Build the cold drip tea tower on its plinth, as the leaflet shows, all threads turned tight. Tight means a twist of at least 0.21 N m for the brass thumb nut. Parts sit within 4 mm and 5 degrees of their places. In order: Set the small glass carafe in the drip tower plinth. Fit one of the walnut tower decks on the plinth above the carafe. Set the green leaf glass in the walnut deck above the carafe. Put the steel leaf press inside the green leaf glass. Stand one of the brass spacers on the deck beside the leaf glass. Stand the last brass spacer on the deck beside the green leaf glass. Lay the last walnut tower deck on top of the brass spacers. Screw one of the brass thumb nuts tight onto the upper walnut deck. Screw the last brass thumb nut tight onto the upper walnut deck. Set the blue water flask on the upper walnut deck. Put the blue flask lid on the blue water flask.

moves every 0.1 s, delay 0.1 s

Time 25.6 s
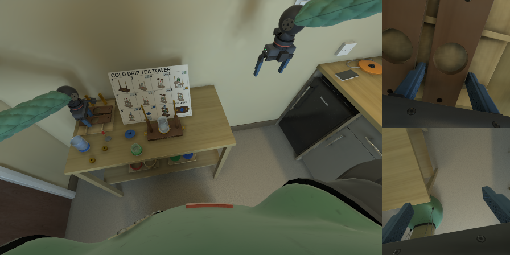C557 R588619403500600500598500520110e661497322 L351696389500600500518500402064e325596272

hold
L500498499500500500460
L500499499500500500460
L500499499500500500460
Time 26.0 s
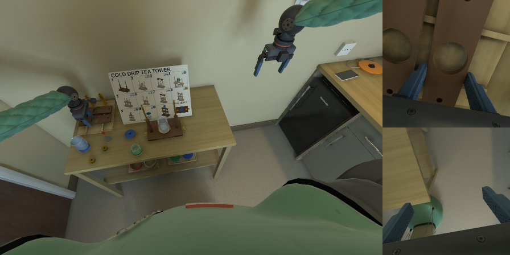C557 R588619403500600500598500520110e660497322 L351696389500600500518500402057e325596272

L500499499500500500490
L500499499500500500490
L500499499500500500490
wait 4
L500487499
L500475499e498491505
L500463500e496486503
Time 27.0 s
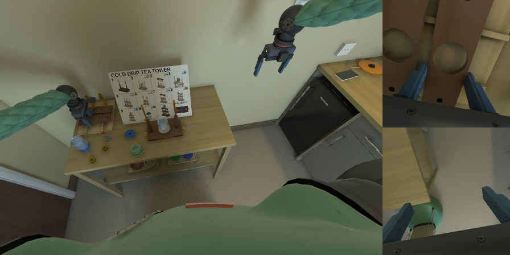C557 R588619403500600500598500520110e661497322 L351691389500600500518500402057e324593271

L501457499e496486502
L505454498e496486502
L513457497
L524463496
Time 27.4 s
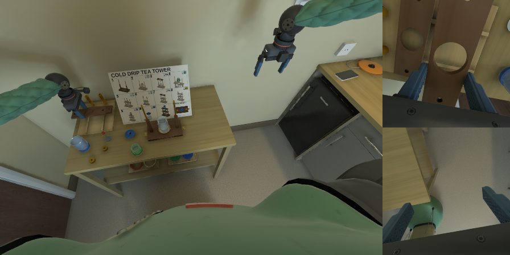C557 R588619403500600500598500520110e661497322 L353672389500600500518500402057e320586269

L534468495
L542471494
L546472493
L548473492e506498516
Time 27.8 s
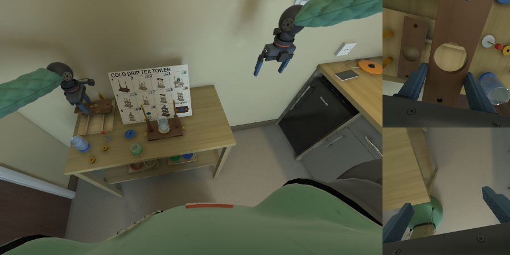C557 R588619403500600500598500520110e660497322 L370660386500600500519500402057e320584271

L549473491e507498518
L548472492e509500520
L547473492e510501521
L547473493
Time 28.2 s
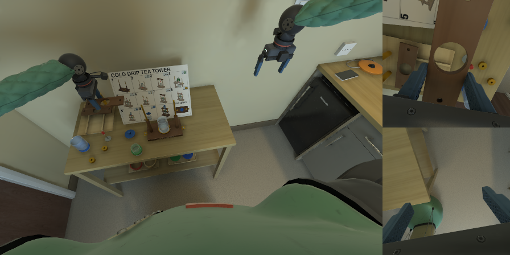C557 R588619403500600500598500520110e660497322 L392648383500600500518500402057e322582277

L546473493
L547473492
L548474491
L550476492500499499500e518502530
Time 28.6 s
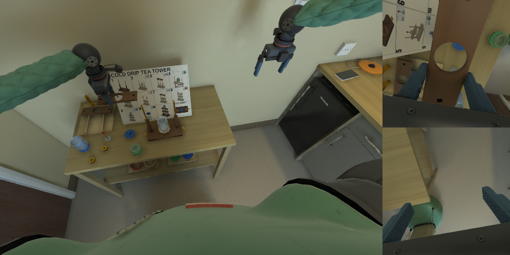C557 R588619403500600500598500520110e660497322 L413637380500600500518500402057e327583287

L550480492e521502532
L551486491e524505533
L553491491e527508534
L551496492e528510533
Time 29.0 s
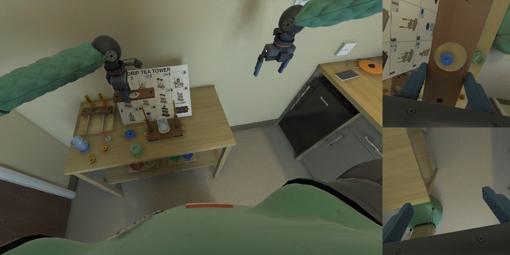C557 R588619403500600500598500520110e660497322 L436631377500600500519500402057e336584300

L547499492
L539502492
L526506494
L515512496
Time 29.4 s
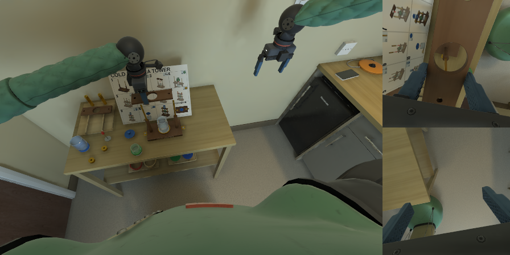C557 R587619403500600500598500520110e660497321 L453632375500600500519500402057e345588309

L505515498
L501510499
hold
hold
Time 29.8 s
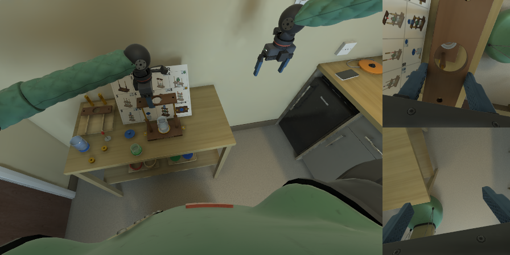C557 R587619403500600500598500520110e660497322 L455636375500600500519500402057e346590310

hold
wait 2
L499498498
hold
hold
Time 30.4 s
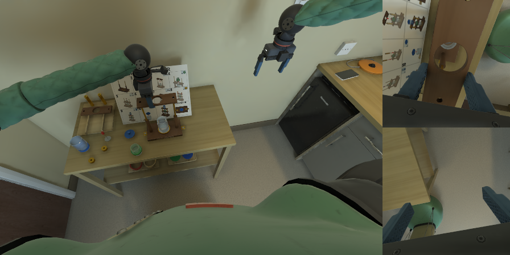C557 R587619403500600500598500520110e660497322 L455636374500600500519500402057e346590310

hold
L499500499
L498502499
L498504499
L499504498
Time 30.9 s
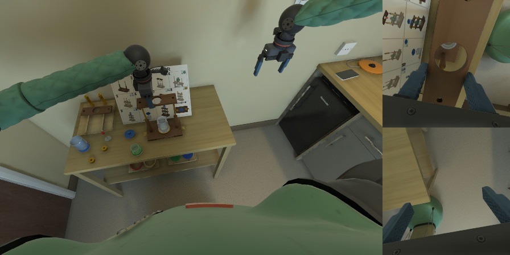C557 R587619403500600500598500520110e660497322 L455638375500600500519500402057e346591309

L499504498
L499504499
L499504499
L500503499
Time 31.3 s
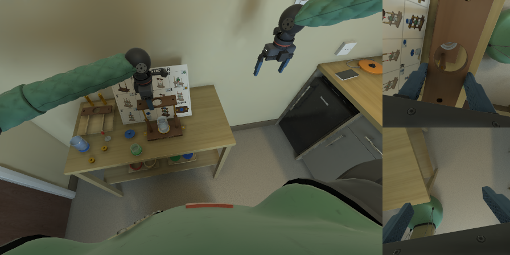C557 R587619403500600500598500520110e660497322 L455640374501600500519500402057e346592309

L500504499
L499504499
L499504499
L499504498
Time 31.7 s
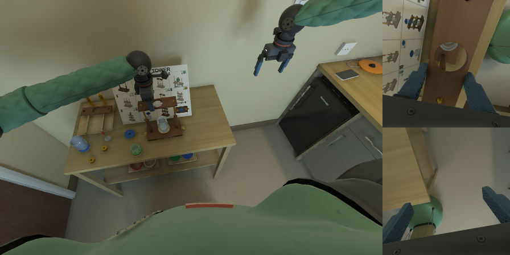C557 R587619403500600500598500520110e660497322 L455643375500600500519500402057e346593308

L499504498
L499502499
hold
L500499499
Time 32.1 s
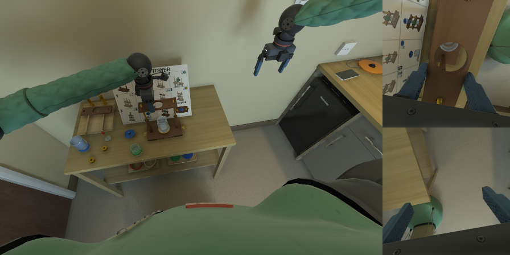C557 R587619403500600500598500520110e660497322 L455644374500600500519500402057e346594308

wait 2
L499505498
L499513498
L499521499
L499527499
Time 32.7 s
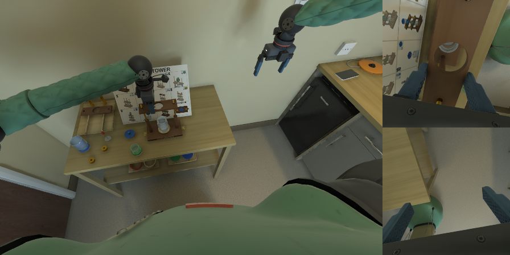C557 R587619403500600500598500520110e660497322 L455649374501600500519500402057e347597307

L499530499e506510500
L499530499e507511500
L499526499
L500523498
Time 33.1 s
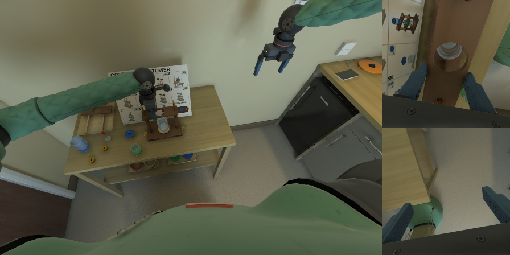C557 R587619403500600500598500520110e660497322 L455662374500600500519500402057e348602305

L499516498
L499510499
L499504499
hold
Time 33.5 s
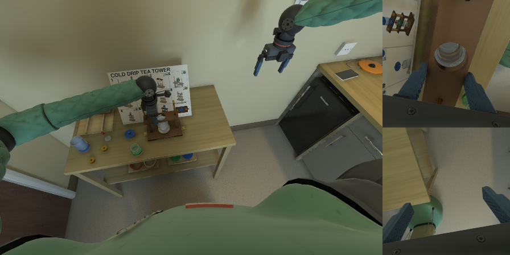C557 R587619403500600500598500520110e660497322 L455669374500600500519500402057e349604305

hold
L499500499500500501516
hold
hold
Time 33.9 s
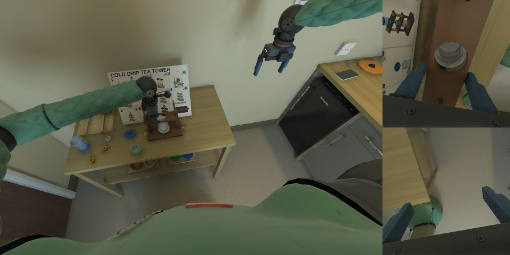C557 R587619403500600500598500520110e660497322 L454669375500600500519500402073e349604305

L500498498
hold
hold
hold
L499489499
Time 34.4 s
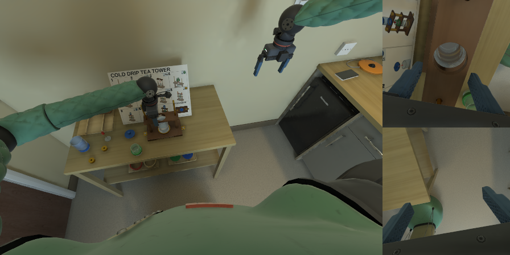C557 R587619403500600500598500520110e660497322 L455669374500600500519500402073e349604305

L500479498
L501477494
L501480487
L503486477
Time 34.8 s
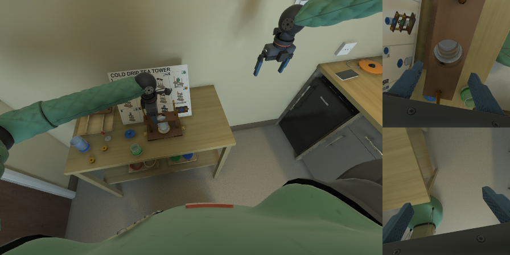C557 R587619403500600500598500520110e660497322 L455662372500600500519500402073e347601305

L505493467
L506498458e494504491
L504501455500499499500e493504488
L498504462500497499500
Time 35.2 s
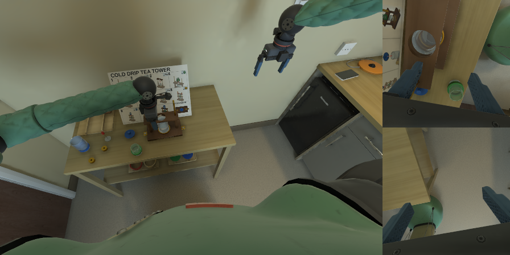C557 R587619403500600500598500520110e660497322 L457659358500600501520501402073e344602300

L493506471499493500500
L489508479499483500500
L488508486500474500491
L485509490500470500500
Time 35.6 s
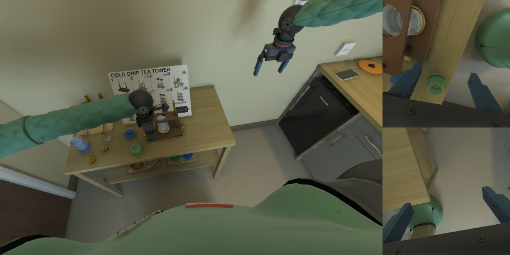C557 R587619403500600500598500520110e660497322 L454663346500600500538500408073e340606292

L482510493500470500500
L480512494500469500500
L478512495500468500500
L477512496500469500500
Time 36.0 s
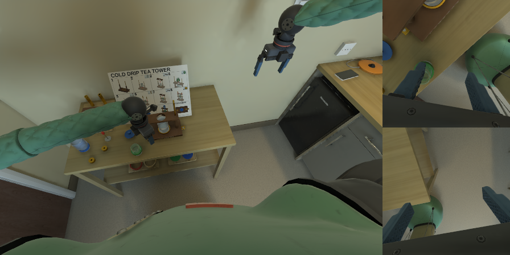C557 R587619403500600500598500520110e660497322 L447668344500600500576500435064e336610281

L476513497500468500500e491505479
L477514497500469500500e492504480
L477513497501469500500e493505479
L478513496501469500500e493505479
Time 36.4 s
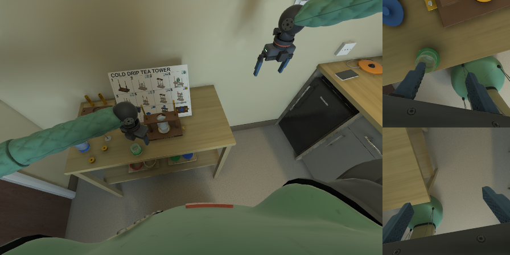C557 R588619403500600500598500520110e660497322 L437674343500600500598500478064e332612271

L479511497500472500500
L483509497500478500500
L489506498500485500500
L494502499500493500500
